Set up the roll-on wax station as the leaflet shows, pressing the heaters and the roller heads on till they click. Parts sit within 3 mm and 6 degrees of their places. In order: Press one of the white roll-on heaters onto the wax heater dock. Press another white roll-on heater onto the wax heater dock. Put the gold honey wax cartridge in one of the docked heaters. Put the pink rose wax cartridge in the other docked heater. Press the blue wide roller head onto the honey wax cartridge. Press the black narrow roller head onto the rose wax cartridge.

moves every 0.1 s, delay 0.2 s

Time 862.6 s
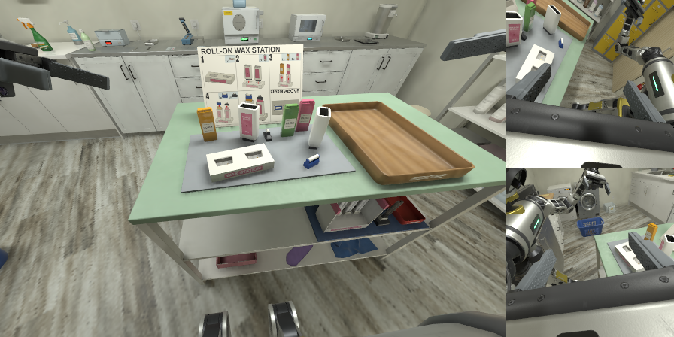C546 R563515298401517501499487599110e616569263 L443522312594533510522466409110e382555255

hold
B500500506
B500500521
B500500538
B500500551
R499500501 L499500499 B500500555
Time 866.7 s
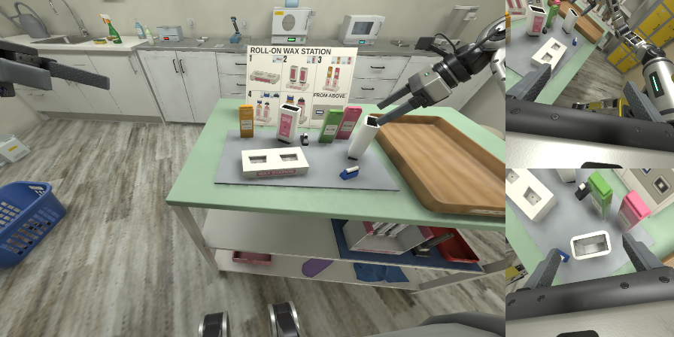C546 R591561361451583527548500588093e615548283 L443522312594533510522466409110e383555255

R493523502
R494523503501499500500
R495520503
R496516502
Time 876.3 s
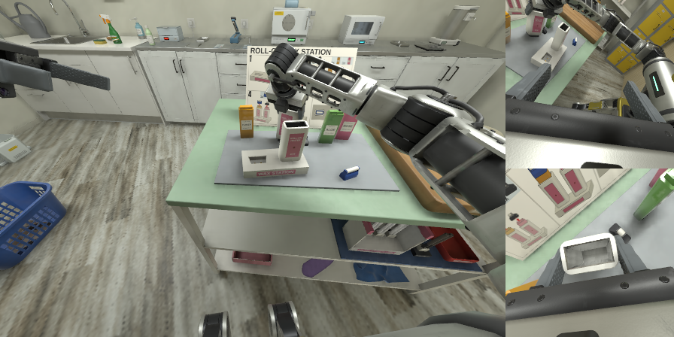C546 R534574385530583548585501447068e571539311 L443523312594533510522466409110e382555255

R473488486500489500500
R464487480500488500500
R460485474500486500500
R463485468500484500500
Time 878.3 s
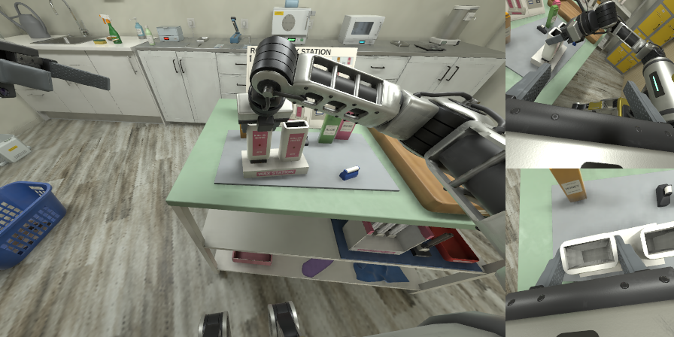C546 R505566350493582557599500511068e578540310 L443523312594533510522466409110e382555255

R500512499499500500500
R500512499498500499500
R500515499497500499500
R501519499496500499500
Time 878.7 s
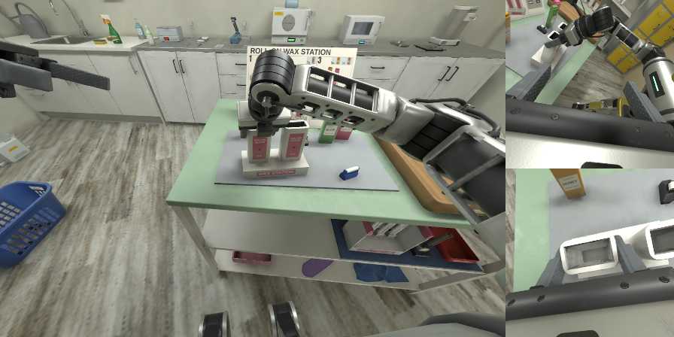C546 R505569351494582557599500511068e578542310 L443523312594533510522466409110e382555255

R501519499
R501517499
R501512499497500499500
R500505500499500500500
R500501500500500500500
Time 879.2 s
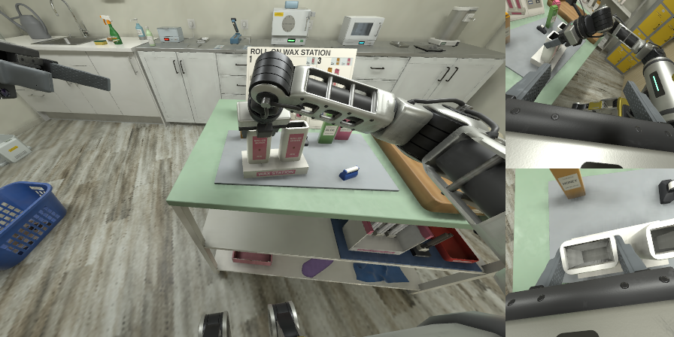C546 R505570351494582556599500511068e578542310 L443523312594533510522466409110e382555255

R500498500
R500497500501500501500
hold
hold
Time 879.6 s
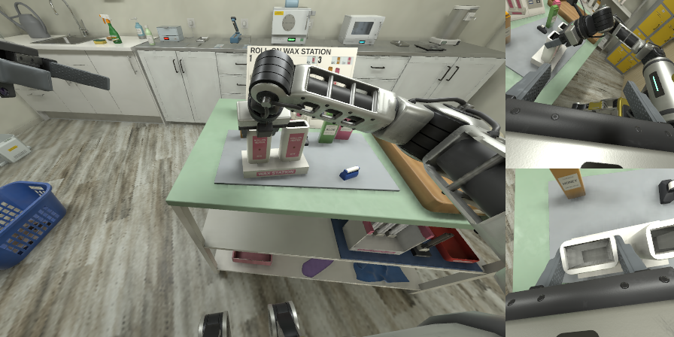C546 R505569350494582556599500511068e578542309 L443523312594533510522466409110e382555255

R500499500500500500514
R500498500
R500490498
R500482497
R498478505
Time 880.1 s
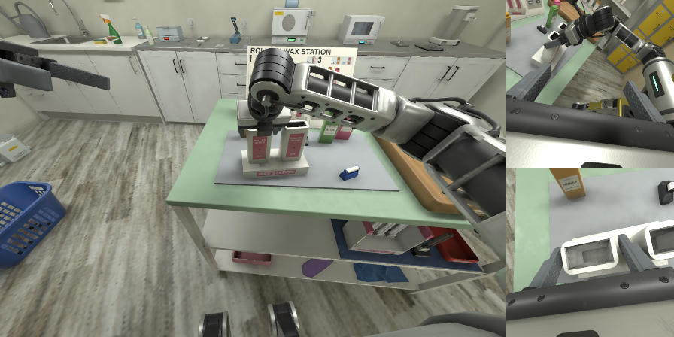C546 R506568350494582556599500511082e578542309 L443523312594533510522466409110e383555255

R495481517501501500500
R492490532
R489498542501500500497
R488503547501500500500
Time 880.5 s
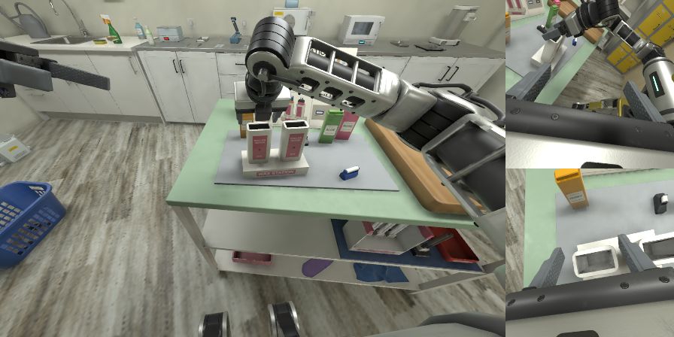C546 R504560355494582557599500510082e576537311 L443523312594533510522466409110e382555255

R488504548501501500500
R488504547
R489503544
R492503534502500501500
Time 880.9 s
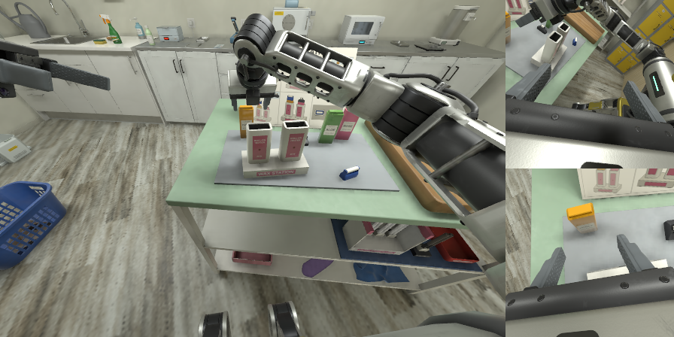C546 R499561375495582557600500509079e566535313 L443523312594533510522466409110e382555255

R495502524
R497501513
hold
hold
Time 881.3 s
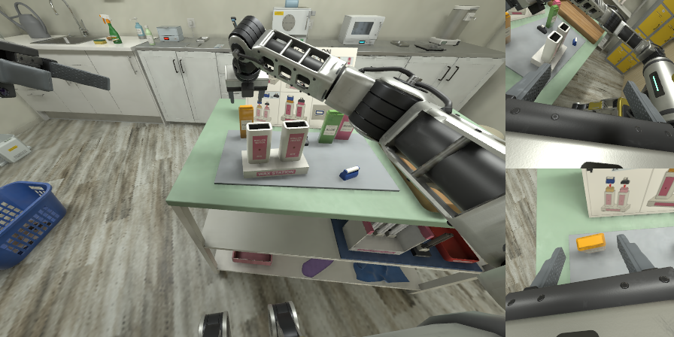C546 R496562388494581558600500509079e555534313 L443523312594533510522466409110e382555255

hold
R500508503500501500500
R500515506
R500520507
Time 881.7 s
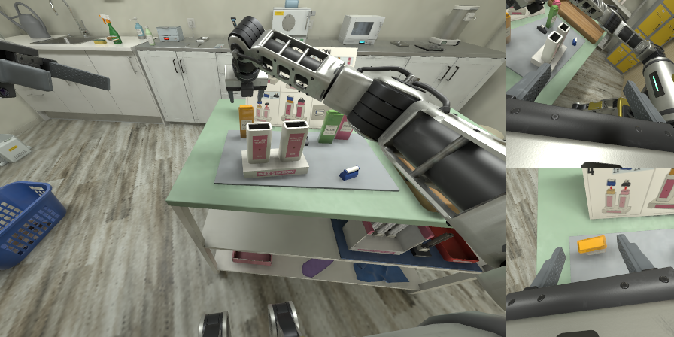C546 R495562389494581559600500509079e554533313 L443523312594533510522466409110e382555255

R500521506
R500518505
R500514504
R500508502
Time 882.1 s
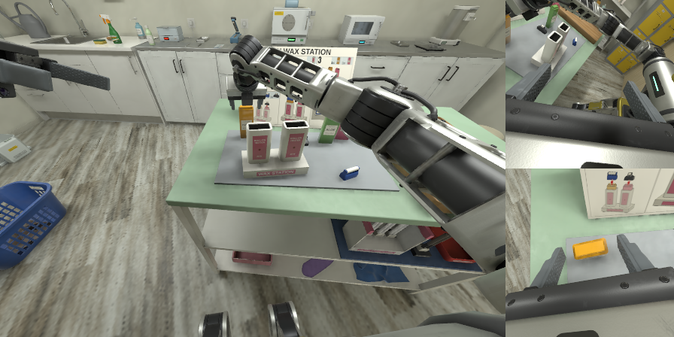C546 R495571392495581558600500508079e552537313 L443523312594533510522466409110e382555255

hold
hold
R500500500500500499485
hold
R500500500
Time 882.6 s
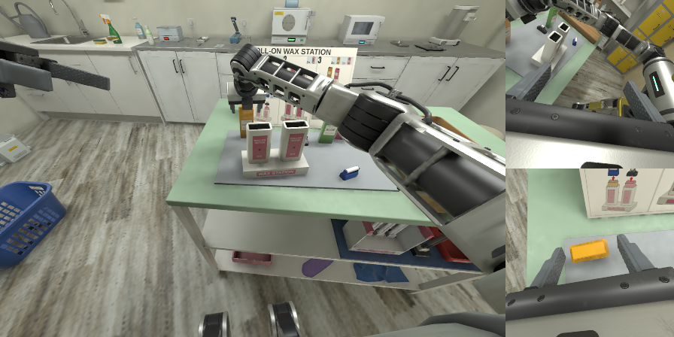C546 R495573392495581559600500508079e552538313 L443523312594533510522466409110e382555255

hold
R500500500500500501477
hold
R500501500500500500500
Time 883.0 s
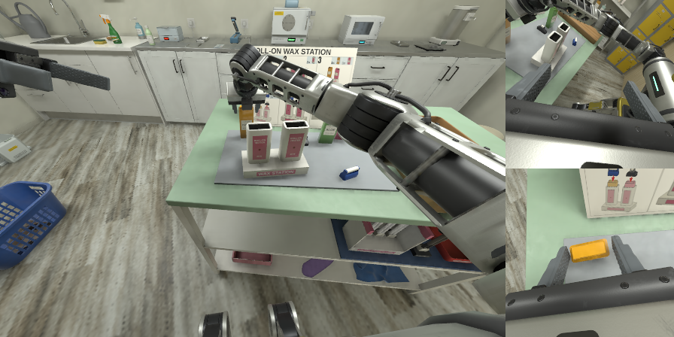C546 R495573392496581559600499508064e551538313 L443523312594533510522466409110e382555255

hold
hold
hold
R500490500
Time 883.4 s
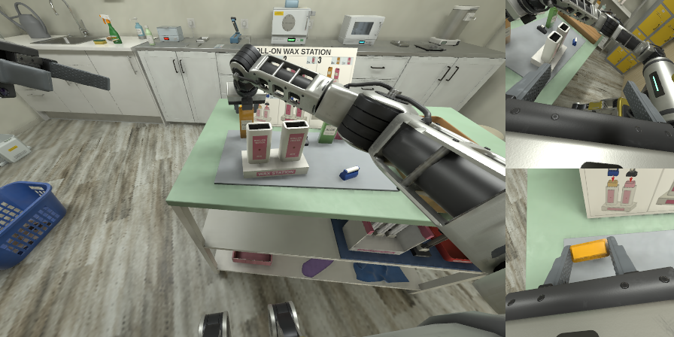C546 R495573392495581559600500508051e552538313 L443523312594533510522466409110e383555255

R500477500
R500462500
R500456497
R502454489500499500500
